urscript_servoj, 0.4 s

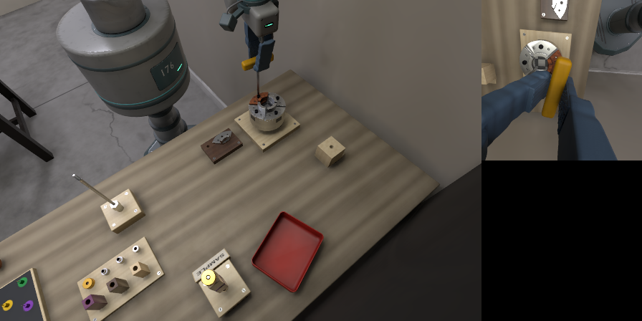R joints 2 23 120 1 36 -54, 484 -11 203, 0 1 -100, -79 62 1, 16. Torso joints 249. Base. Camera 721 -476 621, -29 42 -86, 88 47 -7
servoj([0.0286, 0.4101, 2.0991, 0.0143, 0.6326, -0.9481])
rq_move(208)
set_torso([0.249])
set_base([0.000, 0.000, 0.0000])

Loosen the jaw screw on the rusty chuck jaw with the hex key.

servoj([0.0224, 0.4134, 2.0925, 0.0181, 0.6180, -0.0513])
rq_move(254)
